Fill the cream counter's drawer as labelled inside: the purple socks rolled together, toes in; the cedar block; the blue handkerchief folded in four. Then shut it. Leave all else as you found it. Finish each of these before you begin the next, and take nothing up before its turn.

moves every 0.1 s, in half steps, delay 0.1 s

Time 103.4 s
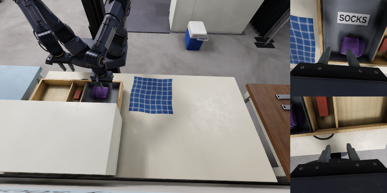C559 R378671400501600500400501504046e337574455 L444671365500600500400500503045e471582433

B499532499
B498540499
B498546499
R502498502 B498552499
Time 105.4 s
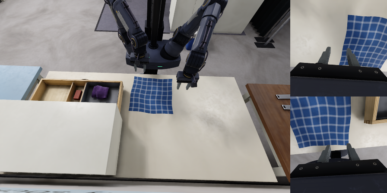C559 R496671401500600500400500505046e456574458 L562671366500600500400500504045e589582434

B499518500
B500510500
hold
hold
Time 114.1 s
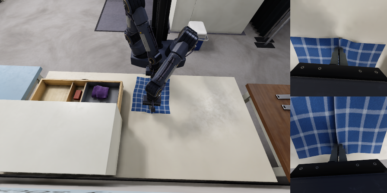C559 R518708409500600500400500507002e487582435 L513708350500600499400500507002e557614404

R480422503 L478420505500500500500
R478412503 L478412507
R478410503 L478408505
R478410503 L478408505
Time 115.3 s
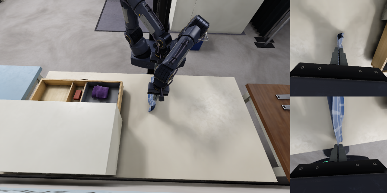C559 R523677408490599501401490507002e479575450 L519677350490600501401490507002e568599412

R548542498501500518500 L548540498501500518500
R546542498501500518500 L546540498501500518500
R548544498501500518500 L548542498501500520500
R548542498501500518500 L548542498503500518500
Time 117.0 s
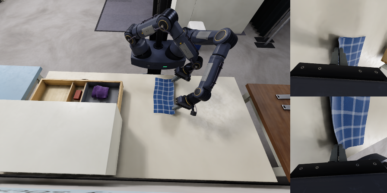C559 R555705406450587503414450506002e532604434 L551705347450587503413450506002e607612406

R498500500
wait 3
R498498502500500500533 L500498502500500500533
hold
hold
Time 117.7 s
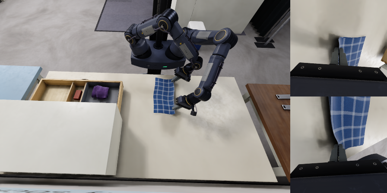C559 R555705406450587504414450506002e532604434 L551705347450587503413450506002e608612406

hold
hold
hold
hold
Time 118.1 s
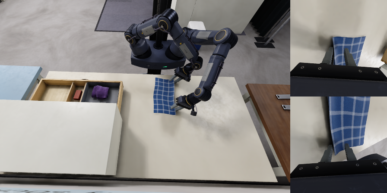C559 R555705406450587504414450506035e532604434 L551704347450587503414450506035e608612406

hold
R506498502 L506498500
R522498501 L522498499
R532490501 L532490497
R528478501 L528476497
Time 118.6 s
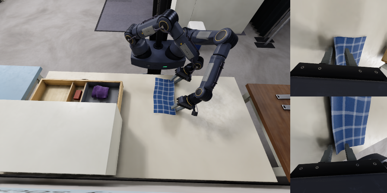C559 R558705406450587503414450506035e533605434 L554704347450587503413450506035e609612407

R516458501500498498533 L518458501500502500533
R500438498500496496500 L508438506498504498500
R474438489502482488500 L506436514494516490500
R441458478503460474500 L513456528485536478500
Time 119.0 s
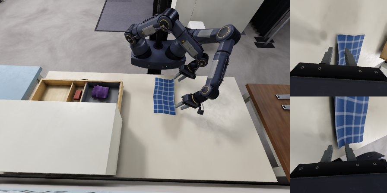C559 R562696406451587503413451505035e532602436 L558696347451587503413451508035e611608410

R421474469505446464500 L519474535477550471500
R413480465505442460500 L523480537475556467500
R413482465507438458500 L521484539475558467500
R417484465507434460500 L517486541475562469500
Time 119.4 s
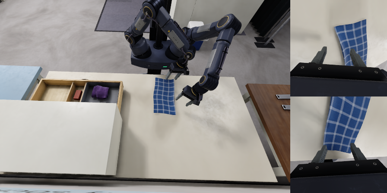C559 R547689399475596492408473471068e507586436 L562689353470595503414471543068e607599417

R433492462505430466500 L506492546477566477500
R450500456503424470500 L490500550480572487500
R470508453499420478500 L472508555486576496500
R488516450498418486500 L460516559490580504500
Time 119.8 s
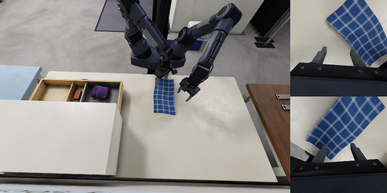C559 R532688390507599492433499426068e477583433 L564688363486599496444496583068e607591424

R498520452496424490500 L456520557494576508500e524514495
R503520458496432490500 L460518551498568508500
R501512472496452494500 L471512537498546506500
R500504488498478498500 L485504519500520504500
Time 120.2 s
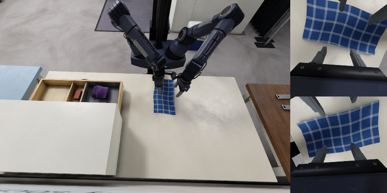C559 R531692380520598497483501401068e467592422 L555692375481598500498500600068e611593425

L496498506500504502500
L500498502500500500500
hold
hold
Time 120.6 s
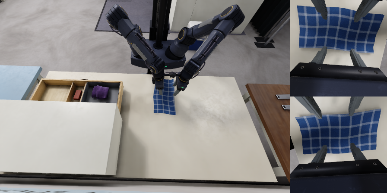C559 R531692378521598499493500400068e466594421 L553692377479598501507500600068e611593424

hold
R500498504
hold
R500500504
hold
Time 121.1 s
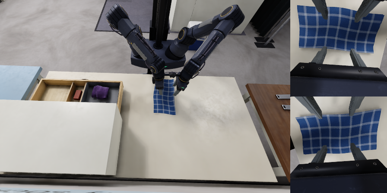C559 R531692378521598499493500400068e466594421 L553692377479598501507500600068e611593424

R500498502
R500502500 L500504502
R496526498 L504528498
R492552496 L510550494
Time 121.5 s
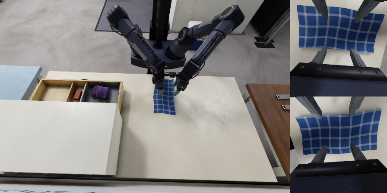C559 R531693378521598498493500400068e466594421 L553693377479598501507500600068e611594424

R494556496 L508554494
R496548498 L506548498
R496538500e499524478 L502540502
R498534502e499522482 L500534502
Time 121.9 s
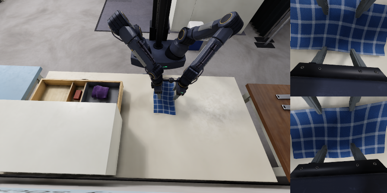C559 R530705377521598499493500400068e468599416 L555705376479598502507500600068e611598419

R500520502e502512490 L498520502
Re502504496
R498508502500500500490 L500506502500500500490
R498508502500500500490 L500506502500500500490
R500508504500500500490 L500506502498500500490
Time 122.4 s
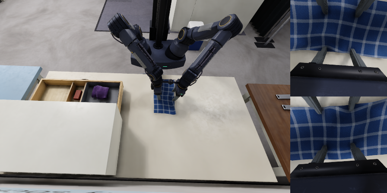C559 R529707377521598498493500400068e468601414 L555708376479598502507500600068e611601416

hold
R498508502500500500490 L500506500500500500490
R498508502500500500490 L500506500500500500490
R498508502500500500490 L500506502498500500490
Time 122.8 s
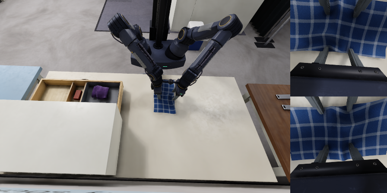C559 R530707377521598498493500400058e467601414 L555708376479598502507499600053e611601416

R498508502500500500490 L500506504498500500490
L500506502500500500490
L500506500500500500490
L500506500498500500490
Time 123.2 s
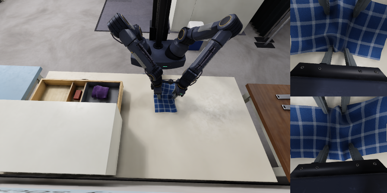C559 R530707377521598498493500400057e467601414 L555708376479598502507499600033e611601416

R498508502500500500490 L500506500498500500490
R498508502500500502490 L500506500498500500490
R498508502500500502490 L500506500498500500490
R498508502500500500490 L500506500498500500493
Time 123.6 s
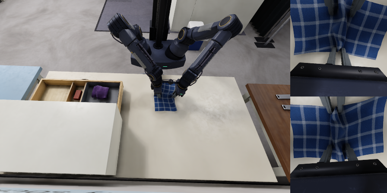C559 R530707377521598498493500400039e467601414 L555708376479598502507499600014e611601416

R498508504500500500490 L500506500498500500495
R498508504500500500490
R498508502500500500490
R498508502500500500490
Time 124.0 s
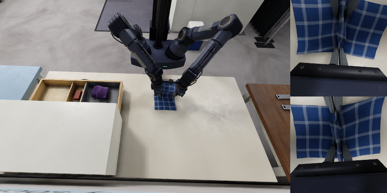C559 R530707377521598498493500400020e467601414 L555708376479598502507500600003e611601416

R498508502500500500494
R498508502500500500494
R498508502500500502495
R498508502500500502495
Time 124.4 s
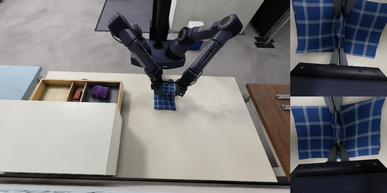C559 R530707377521598498493500400009e467601414 L555708376479598502507500600003e611601416

hold
hold
hold
R498508502502500500490
hold
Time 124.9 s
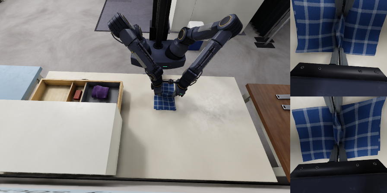C559 R530707377521598498493500400003e468601414 L555708376479598502507500600003e611601416

hold
hold
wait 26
R498478502 L500476502
R498446502 L500444502
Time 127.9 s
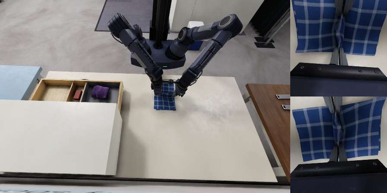C559 R529707377521598499493501400003e468601414 L555707376479598502507500600003e611601416

R500418502 L498416502
R500406502498500500500 L498406502
R500404498496498500500 L498406500496500500500
R500406494492498500500 L498406494492500500500
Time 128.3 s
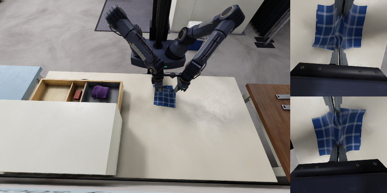C559 R529689377521598498493499400003e465594421 L555689375479598501507501600003e612594424

R500400486480498501500 L498400486482498501500
R499394478470498501500 L497394478470498501500
R499392472464498501500 L497390474462496501500
R497394466460496501500 L497394472460496501500
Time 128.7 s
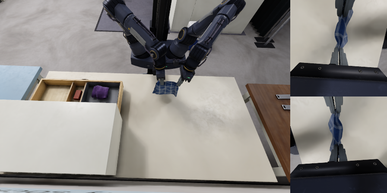C559 R529667373520596482494483402003e463586432 L554667372479596484506518598003e612585437

R497408470464496503500 L497408474464498503500
R497430480472498503500 L499432480474498503500
R500460488484500501500 L500462488486498500500
L498486498
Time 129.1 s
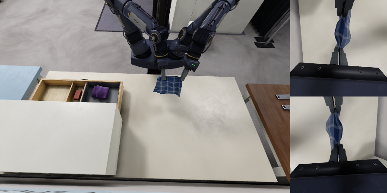C559 R529649367519590460497460408003e462580442 L554649366478590462503540592003e611579450

L500498502498500500500
L500500502
hold
hold
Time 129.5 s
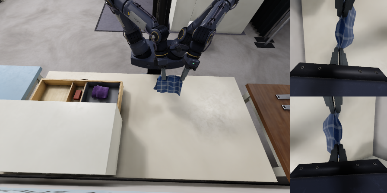C559 R529649367520589460497460409003e462580443 L554649366478589461503541591003e611579452

hold
hold
hold
hold
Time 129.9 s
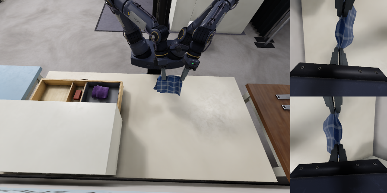C559 R529649367520589460497460409003e462580443 L554649366478589461503541591003e611579451

hold
hold
hold
hold
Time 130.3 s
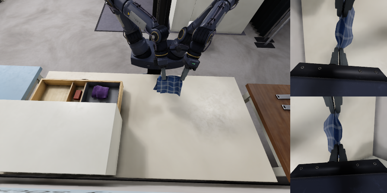C559 R529649367520589460497460409003e462580443 L554649366478589461503541591003e611579451

hold
hold
B500497500
B500491500
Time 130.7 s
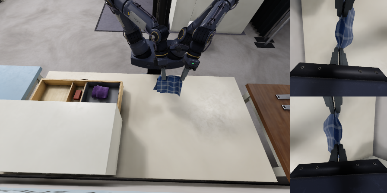C559 R529649367519589460497460409003e462580443 L554649366478589461503541591003e611579451

B500484500
B499477500
B499470500
R496498502 B499464500
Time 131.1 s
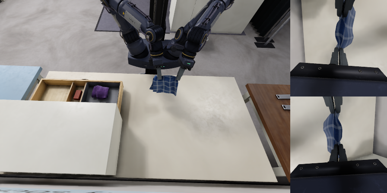C559 R521649368519589460497460409003e455580444 L546649367478589461503541591003e605579452

B499459501
L498498502 B499454501
B499448500
B499443500
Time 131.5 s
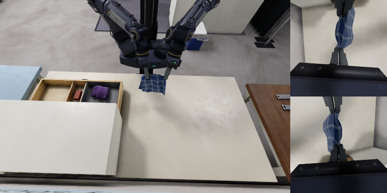C559 R503649369520589460497460409003e438580444 L528649368478589461503541591003e587579453

B499439500
B499436500
B499434501
B499431501
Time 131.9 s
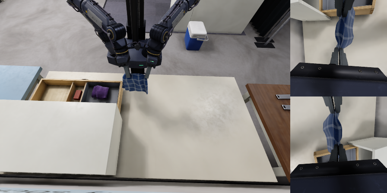C559 R476649370520589460497460409003e412580446 L501649369478589461503541591003e561579454

B498429500
B498427500
B499429501
B499427501
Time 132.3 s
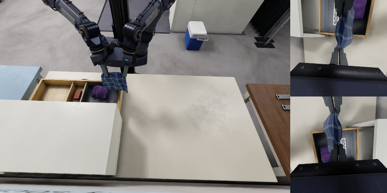C559 R445649372520589460497460409003e381580447 L470649371478589461503541591003e531579456

B499428500
B498429500
B498433501
B499435501
